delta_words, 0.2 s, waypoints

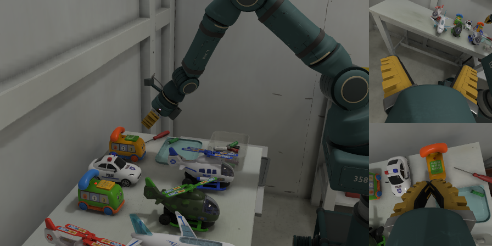R -105 529 1216, -60 79 15, 25 1 97, 0. L 580 474 597, -93 37 6, 3 -10 99, 87. Camera 679, 1 40 92, 100 -2 0

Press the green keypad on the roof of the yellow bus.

R right 2 down 4 away 13 cw 1 open 1 L open 1
